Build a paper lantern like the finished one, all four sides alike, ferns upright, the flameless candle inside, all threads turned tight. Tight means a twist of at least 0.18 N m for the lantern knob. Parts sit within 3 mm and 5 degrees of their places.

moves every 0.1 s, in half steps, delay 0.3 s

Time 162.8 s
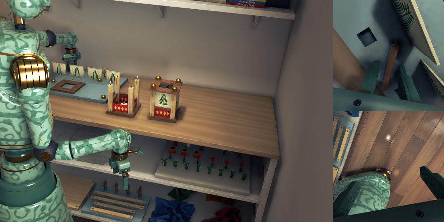C528 R464740531500600500547500412110e395689511 L355707760499600500417499445031e345632691

hold
L500488500e472500502
L500468500e446492503
L501442496500504500500e431484507
L504420491498508499500e433472503
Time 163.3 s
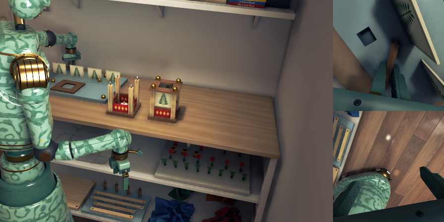C528 R464740531500600500547500412110e395689511 L355707760499600500417499445011e344632691

L514410481498510499500
L528410468498512499500
L542426452498512499500
L555444438497512498500
L562460431497512498500
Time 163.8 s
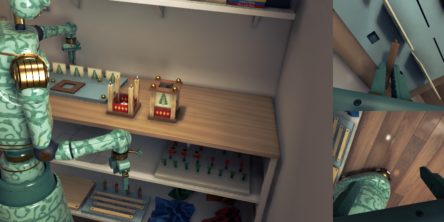C528 R464740531500600500547500412110e395689511 L357688757499600500413499450011e328627692

L567466428497512498500
L571470426498514499500
L574472422498514499500
L574476422496512499500
L574480422496512499500
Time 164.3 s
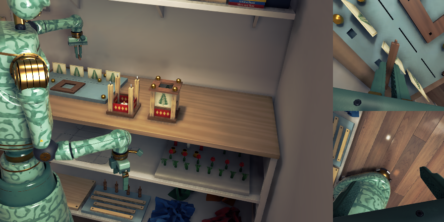C528 R464740531500600500547500412110e395689511 L375674738500600499408500462011e320621692

L574482422498514499500
L572482424498514499500
L572484424497512498500
L572488424498512499500
L571488423498514499500
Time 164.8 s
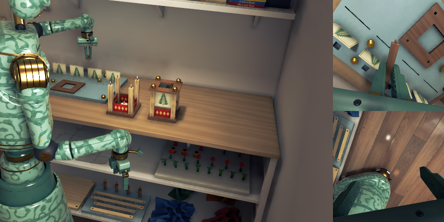C528 R464740531500600500547500412110e395689511 L396668717500600498404500474011e328623693

L572488421498514499500
L571490423497512500500
L571490423497512500500
L572490424498512499500
L571490423498512499500
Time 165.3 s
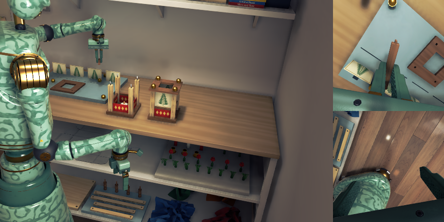C528 R464740531500600500547500412110e395689511 L416666695500600496401500486011e345626692

L571490423498512499500
L571488423498514499500
L571488423498514499500
L571490423498512499500
L571490423498512499500
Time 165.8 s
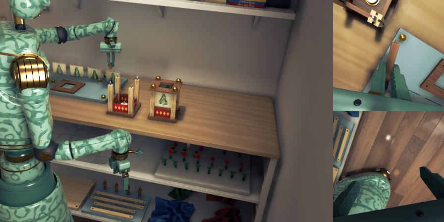C528 R464740531500600500547500412110e395689511 L436663674500600495400499498011e367625686

L571490423500512497500
L570490425500512497500
L568492426498514499500e572498431
L559504436498512499500
L545524451498510499500
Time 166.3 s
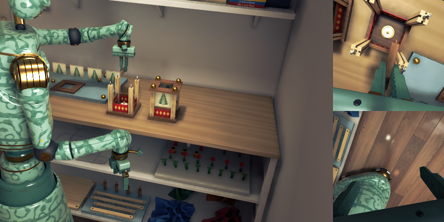C528 R464740531500600500547500412110e395689511 L454661655499600494400500509011e384623676

L530534470498508499500
L512536487500506497500
L502526497
hold
hold
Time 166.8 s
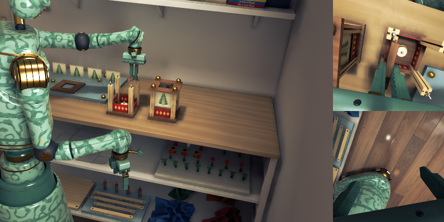C528 R464740531499600500547500412110e395689511 L468666641499600493402500519011e399626660

L500500500
L502504501
L502508504
L500510503
L499510502
L500508503
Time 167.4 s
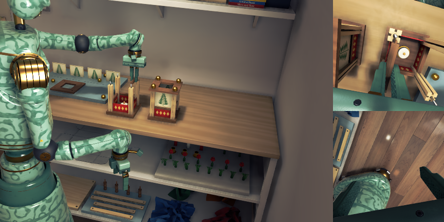C528 R464740531500600500547500412110e395689511 L468669642499600493402501520011e399628660

L502508504
L502510501
L500510500
hold
hold
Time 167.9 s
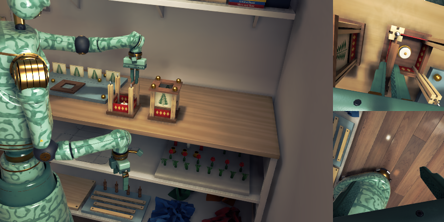C528 R464740531500600500547500412110e395689511 L468671643499600493402501519011e399629659

hold
L498504499506500502500
L498510499512500501500
L498520499510500500500
L498530499508500499500
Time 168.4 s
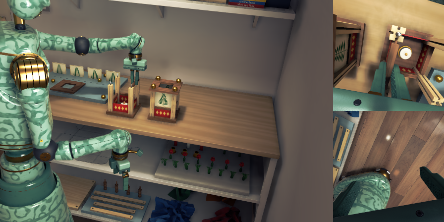C528 R464740531500600500547500412110e395689511 L468673643499600493402500520011e399630659

L498548499
L498562499
L500564500
L500558500
L498542499
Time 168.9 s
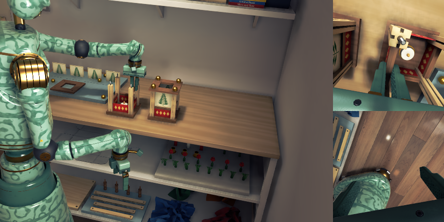C528 R464740531499600500547500412110e395689511 L468684642499600501402499520011e398636657

L498528499
L500518500
L500512500
hold
hold
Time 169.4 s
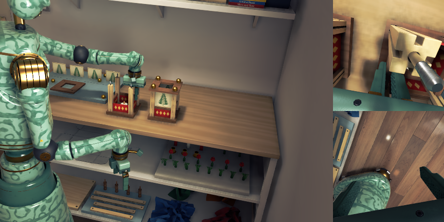C528 R464740531500600500547500412110e395689511 L468695642499600501402499519011e397641654

hold
L500498500500498500521
hold
hold
L498500499
L498488499
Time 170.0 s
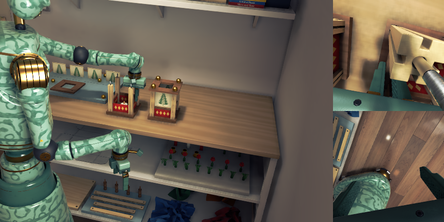C528 R464740531499600500547500412110e395689511 L468696642499600501402499519032e397641654

L497468500
L499444502
L498426499
L497414500500496500500
L496406505499484502500
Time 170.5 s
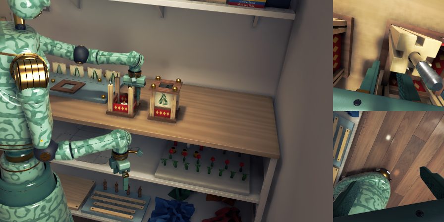C528 R464740531499600500547500412110e395689511 L468691642499600501402499519032e397638656

L492406514499474502500
L486416527500468500500
L479436539500464500500
L475456548499464502500
L470476558499464502500
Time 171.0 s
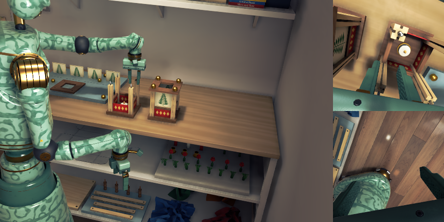C528 R464740531499600500547500412110e395689511 L467669644499600500400499508032e399627660

L466492567500464500500
L462508576500464500500
L460520582500464500500
L458526585500464500500
L458530585500464500500
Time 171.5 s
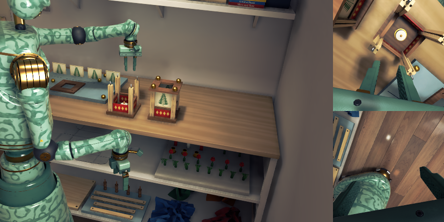C528 R464740531499600500547500412110e395689511 L459659660499600500405499470032e388620673

L458530585500464500500
L457530587500464500500
L457530587500464500500
L458530585500464500500
L458530585500464500500
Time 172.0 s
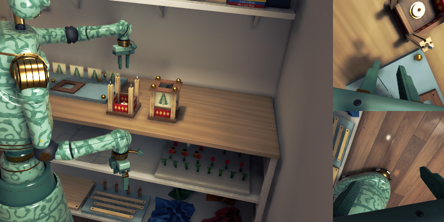C528 R464740531499600500547500412110e395689511 L447667684499600500421499439032e375623683

L458530585500464500500
L458530585501464498500
L458530585501464498500
L458530581502466501500
L464528573502470501500
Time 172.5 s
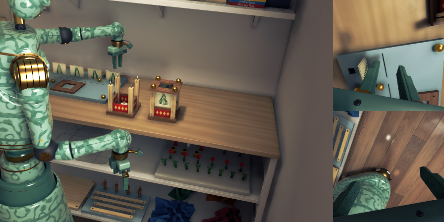C528 R464740531500600500547500412110e395689511 L435676708500600499447499415032e366626687

L474528553501476498500
L486530529501482498500
L495522511503490500500
L500510503
hold
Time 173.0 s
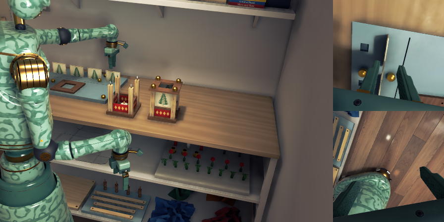C528 R464740531500600500547500412110e395689511 L425684727500600499473499404032e366628686

L501498498500500500500
hold
hold
L500516497500500500497
L501532496
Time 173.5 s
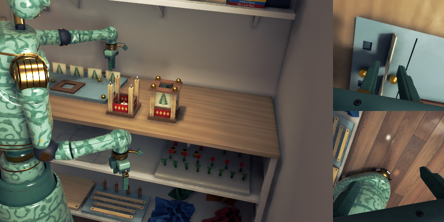C528 R464740531500600500547500412110e395689511 L425687728500600500476500403032e366628686

L502536497
L501530498
L498516499502500501500
hold
hold
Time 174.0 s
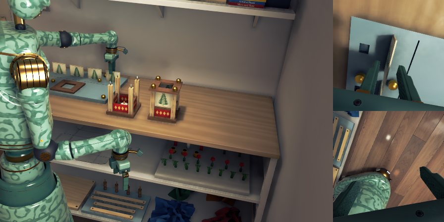C528 R464740531499600500547500412110e395689511 L426694727500600500476500403029e368631685

hold
hold
hold
L500498500500500500471
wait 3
L498488499
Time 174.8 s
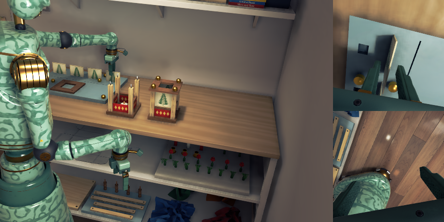C528 R464740531500600500547500412110e395689511 L425694727499600500476500403024e368631685

L498470499
L500452500500502500500
L501440498498508499500
L504430491498516499500
L507418480500524500500
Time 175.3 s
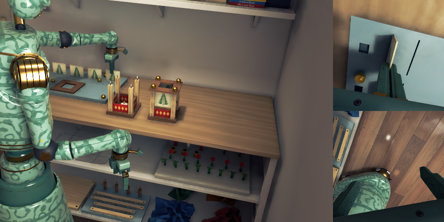C528 R464740531499600500547500412110e395689511 L425690727499600501476500403001e367629686

L514418468500532500500
L520428455498534499500
L527444443498534499500
L534458433498534499500
L537466425498536499500
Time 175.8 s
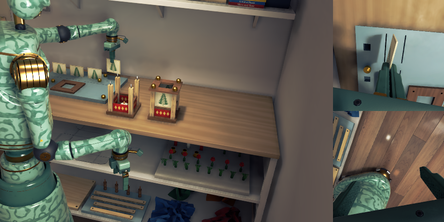C528 R464740531500600500547500412110e395689511 L428672723500600500459500409001e365623688

L538474421498536499500
L539476419498534499500
L539476419498534499500
L540476418498534499500
L540476418498534499500
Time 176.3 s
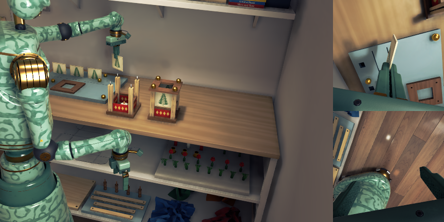C528 R464740531499600500547500412110e395689511 L438660703502600499429500430001e370620686

L539476419498536499500
L539478419497534500500
L539478419497534500500
L537476418497534498500
L537476418498534499500
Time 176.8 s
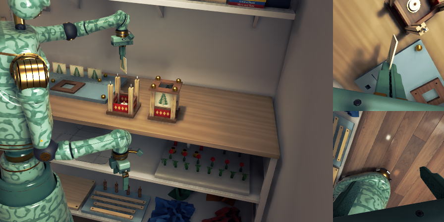C528 R464740531500600500547500412110e395689511 L450653680502600497409500458001e380617680

L539476419498534499500
L539478419498534499500
L538478421497534500500
L532492432497532500500
L523512448498530499500
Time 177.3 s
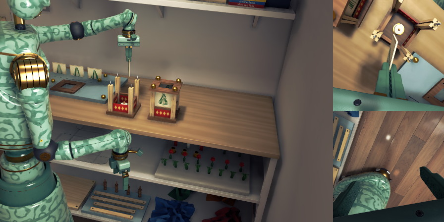C528 R464740531500600500547500412110e395689511 L460648660501600495401500486001e391614672

L514528468498524499500
L508532486498516499500
L502524497500508500500
L498510499
hold
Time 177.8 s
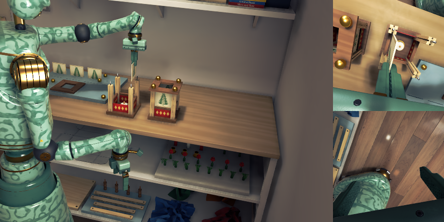C528 R464740531499600500547500412110e395689511 L468649643499600493401500517001e400616660

hold
hold
L501504498
L503508500
L502510501e501514496
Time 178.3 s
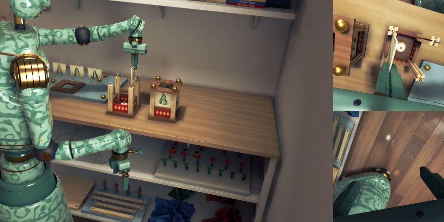C528 R464740531500600500547500412110e395689511 L468652643498600493402500519001e400617660

L500508500
L499508502
L499506504
L500508503
L500510500
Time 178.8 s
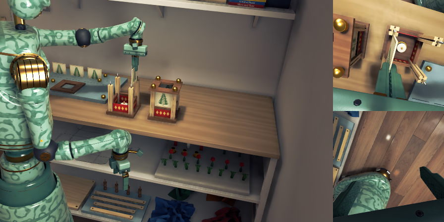C528 R464740531499600500547500412110e395689511 L468654644498600493402500519001e401619659

hold
hold
hold
L498506496507500497500
L499514492512500497500
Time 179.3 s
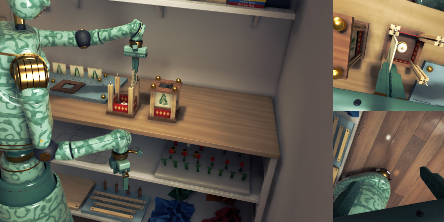C528 R464740531499600500547500412110e395689511 L469656644498600493402500519001e401621659

L499526492510500500500
L499538494507500500500
L500556497
L500568500
L500558500
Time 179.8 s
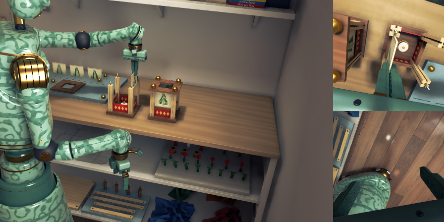C528 R464740531499600500547500412110e395689511 L468662642499600500402499519001e400624658

L500538500
L498524499
L498516499
hold
hold
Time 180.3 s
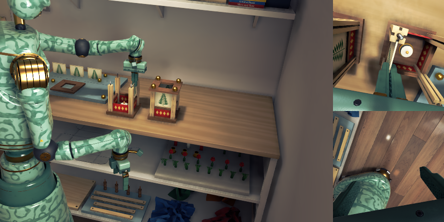C528 R464740531500600500547500412110e395689511 L468676642499600501402499519001e399633657

L499500502
L499500502500500500529
hold
hold
hold
L498496499
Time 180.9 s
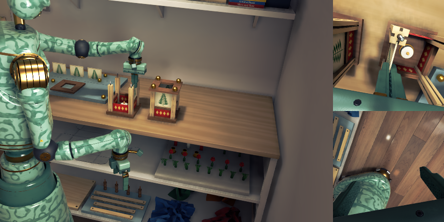C528 R464740531500600500547500412110e395689511 L468677642499600500402499519018e399633657

L498480499
L499460502
L495440504500492500500
L489430512500482500500
L476444530500474500500
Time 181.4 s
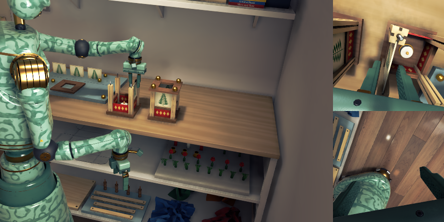C528 R464740531499600500547500412110e395689511 L468674643499600501402499519030e399631658

L460464548499470502500
L447488566499468502500
L440506575500466500500e438510561
L435516579498466499500
L436518582499466502500
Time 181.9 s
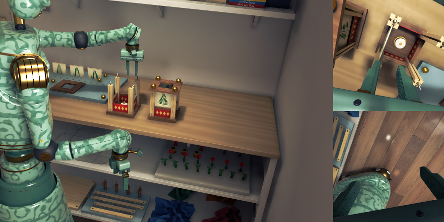C528 R464740531499600500547500412110e395689511 L463661649500600501400500501030e395623665

L437518580499466502500
L437516580500466500500
L435516579500466500500
L435516579499466502500
L437516580499466502500
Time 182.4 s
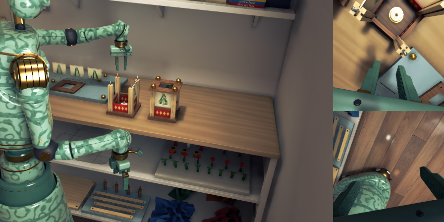C528 R464740531499600500547500412110e395689511 L444665673500600500406500465030e372626684

L437516580500466500500e436508520
L437516580500468500500
L437516580500466500500
L437516580502466501500
L437516580502466501500
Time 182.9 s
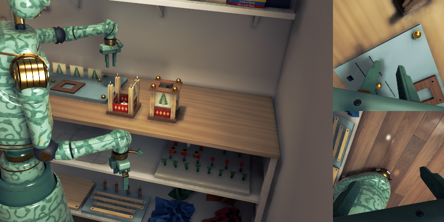C528 R464740531499600500547500412110e395689511 L426670695500600499423500437030e353627691

L436516577500466500500
L437516580500466500500
L438516579500468500500
L440518575500468500500
L451532561502470501500
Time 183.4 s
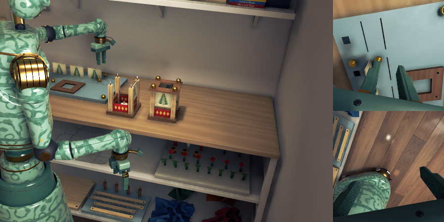C528 R464740531500600500547500412110e395689511 L408674717500600499448499415030e340626693

L467544543503474500500
L482542521501482498500
L491532509500488500500
L499518502
L500506500
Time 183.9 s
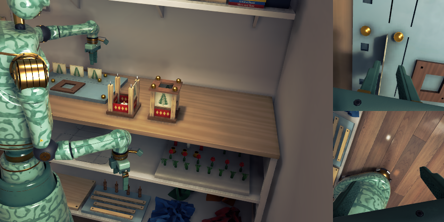C528 R464740531500600500547500412110e395689511 L396682733500600499471500404030e336627693

hold
hold
L502516501
L505532504502500501500
L504536501
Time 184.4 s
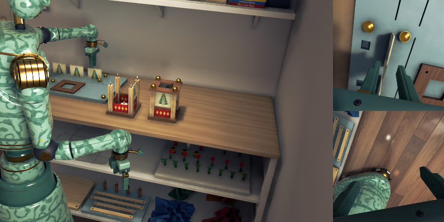C528 R464740531500600500547500412110e395689511 L395687735500600499476500403030e336629692

L501528498
L500516500
L500504500
hold
hold
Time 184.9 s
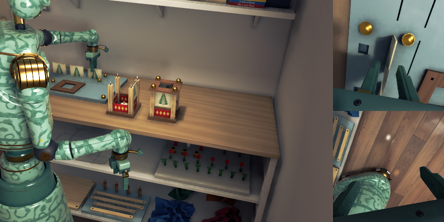C528 R464740531500600500547500412110e395689511 L395694735499600500476500403030e338632691

L500498500500500500470
hold
hold
hold
L498490499
L498472499
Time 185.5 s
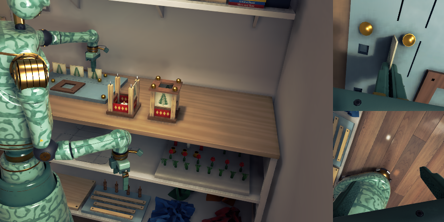C528 R464740531500600500547500412110e395689511 L395694735499600500476500403001e338632691

L500452497
L501442496
L512442484
L526448464498500499500
L540452445500498497500
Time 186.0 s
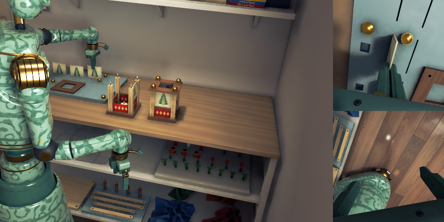C528 R464740531500600500547500412110e395689511 L396689735500600500476500403001e337630692

L549458432
L555462424
L559464422498500499500
L559462422497498498500
L558462424
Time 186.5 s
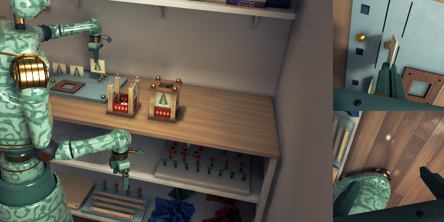C528 R464740531500600500547500412110e395689511 L406674722501600501477501403001e340625693

L558462424500500497500
L556462422500500497500
L555462424498498499500
L558462424500498497500
L558464424
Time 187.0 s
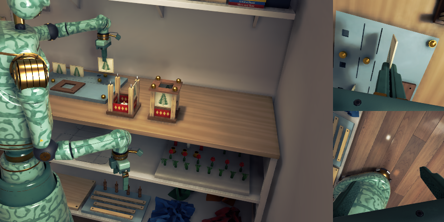C528 R464740531500600500547500412110e395689511 L422663700503600500478501402001e352622692

L556464422498500499500
L556462422497498498500
L558462424498498496500
L556464427
L552466429
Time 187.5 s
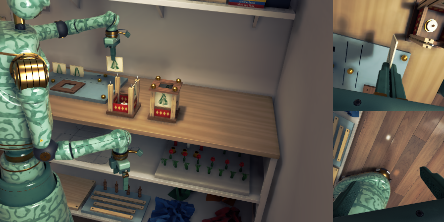C528 R464740531500600500547500412110e395689511 L439653679504600500479500402001e368616687

L544482440500500497500
L533504455e532510476
L521520471
L511530485500498497500
L504524495
